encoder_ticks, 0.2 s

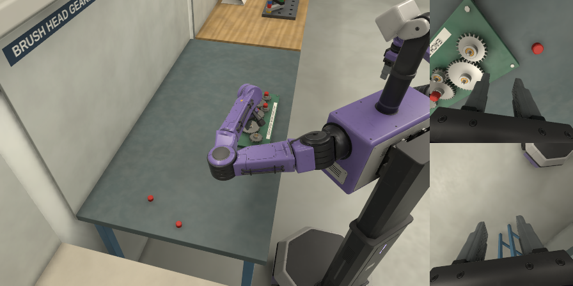R joints 137 105 61 115 -38 -141 63, 363 -491 181, 0 0 -100, -9 100 0, 50. L joints 67 66 111 121 -74 -106 84, 473 247 96, 20 -1 -98, 4 100 0, 40. Torso joints 768. Base. Camera -385 858 1063, 62 -34 -71, -50 -87 -1
3607,3239,2740,3358,1616,442,2762,50,2811,2794,3312,3424,1209,846,3007,40,768,0,0,2048

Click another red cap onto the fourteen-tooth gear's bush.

3607,3239,2740,3359,1616,442,2762,50,2801,2942,3314,3474,1247,894,2922,40,768,0,0,2048
